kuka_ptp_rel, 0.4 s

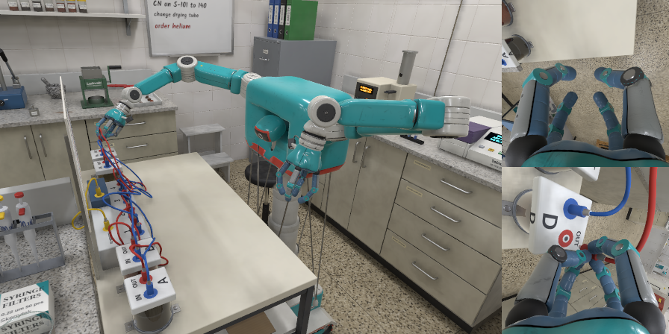R joints 87 69 -101 73 123 -25 30, 670 -384 155, 66 30 -69, 73 -49 48, 2, tips 0 1 117, 13 0 121, 0 16 121, -6 0 121. L joints 89 120 -77 133 -77 75 -113, 326 441 244, 30 1 -95, -80 -54 -26, 34, tips 0 24 123, 24 0 123, 0 -24 123, -24 0 123. Torso joints 505. Base. Camera 760 979 649, -45 -78 -44, -87 49 4

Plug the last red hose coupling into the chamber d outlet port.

R: PTP_REL {A1 -1.04, A2 -1.43, A3 0.83, A4 -2.49, A5 1.45, A6 -0.49, A7 -1.99}
R: GRIP(0.0)
R: SET_thumb({thumb_x 0.0, thumb_y -6.0, thumb_z 8.0})
R: SET_index({index_x 7.0, index_y 0.0, index_z 14.0})
R: SET_middle({middle_x 0.0, middle_y 7.0, middle_z 14.0})
R: SET_ring({ring_x -6.0, ring_y 0.0, ring_z 15.0})
L: PTP_REL {A1 -0.14, A2 -0.13, A3 -0.14, A4 0.02, A5 -0.20, A6 -0.19, A7 0.10}
L: GRIP(34.2)
SET_torso({t1 1.2})
